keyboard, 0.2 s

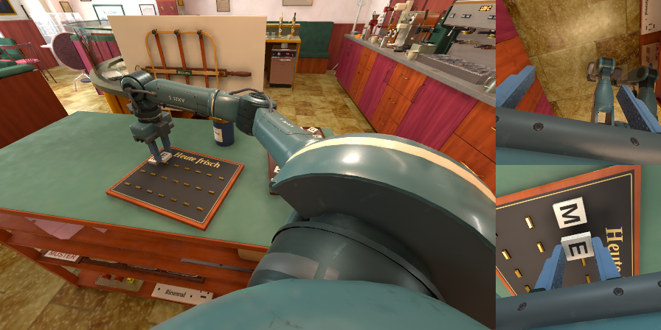R -271 356 481, -1 100 -1, 36 1 93, 36. L -430 221 -211, 0 100 0, 57 0 82, 110. Base. Head -55 40. Camera 411, 0 64 77, 100 0 0

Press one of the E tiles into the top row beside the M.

R> f9 x10
